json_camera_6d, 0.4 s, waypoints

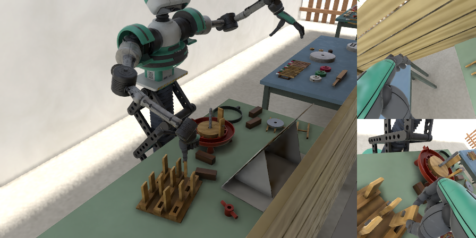R 30 145 1257, 3 85 53, 11 -53 84, 14, tips 15 25 124, 16 65 125, 7 44 67, -10 40 59, -21 39 54. L 574 -435 1655, 3 85 52, -95 -14 28, 96, tips 15 32 111, 21 -125 111, 4 -125 113, -12 -126 108, -30 -122 88. Base. Camera 1695, -3 -86 -52
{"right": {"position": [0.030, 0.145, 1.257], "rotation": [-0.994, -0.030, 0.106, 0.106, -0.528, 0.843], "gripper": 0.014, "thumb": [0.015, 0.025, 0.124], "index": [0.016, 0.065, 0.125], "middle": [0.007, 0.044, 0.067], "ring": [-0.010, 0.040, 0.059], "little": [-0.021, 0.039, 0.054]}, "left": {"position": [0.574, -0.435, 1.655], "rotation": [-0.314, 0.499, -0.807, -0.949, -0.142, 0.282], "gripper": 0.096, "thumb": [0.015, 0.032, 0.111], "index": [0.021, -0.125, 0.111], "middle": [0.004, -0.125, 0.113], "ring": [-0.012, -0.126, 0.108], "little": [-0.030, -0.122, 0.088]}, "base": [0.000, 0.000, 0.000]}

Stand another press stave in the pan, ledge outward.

{"right": {"position": [0.031, 0.070, 1.240], "rotation": [-0.996, -0.016, 0.084, 0.080, -0.528, 0.846], "gripper": 0.000, "thumb": [0.017, 0.046, 0.118], "index": [0.018, 0.046, 0.118], "middle": [0.007, 0.044, 0.063], "ring": [-0.010, 0.041, 0.057], "little": [-0.021, 0.041, 0.052]}, "left": {"position": [0.574, -0.435, 1.655], "rotation": [-0.314, 0.499, -0.807, -0.949, -0.142, 0.282], "gripper": 0.096, "thumb": [0.015, 0.032, 0.111], "index": [0.021, -0.125, 0.112], "middle": [0.004, -0.125, 0.112], "ring": [-0.012, -0.127, 0.109], "little": [-0.030, -0.122, 0.088]}, "base": [0.000, 0.000, 0.000]}
